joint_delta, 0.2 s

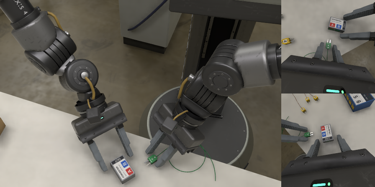R joints -67 136 18 125 13 -23 95, 511 -243 16, 52 48 -70, 67 -74 0, 57. L joints 100 -11 -118 99 -41 -26 -31, 488 -152 16, 39 -42 -82, -73 -68 0, 29. Torso joints 692. Camera 812 -133 695, -59 -10 -80, -18 98 0

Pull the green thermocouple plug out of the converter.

R516498497509492501506500 L509503507507494504506500
